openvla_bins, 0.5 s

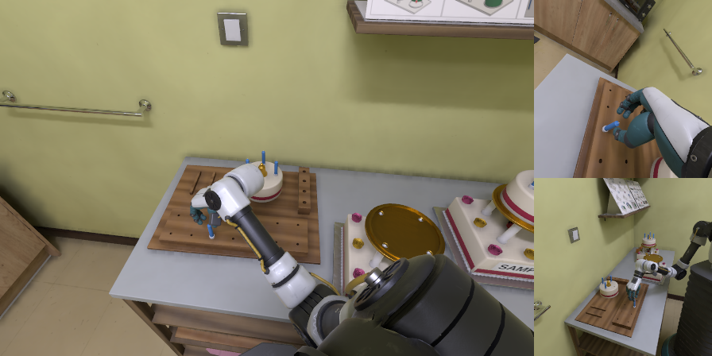R -167 123 735, -7 70 71, -92 -31 22, 26, tips 15 26 124, 24 68 126, 6 67 125, -10 40 66, -21 39 59. Base. Head -41 44. Camera 717, 0 -72 -70

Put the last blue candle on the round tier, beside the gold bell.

128 150 149 128 128 128 69 128 128 128 128 128 128 128 128 128 128 128 128 128 128 128 128 128 128 128 128
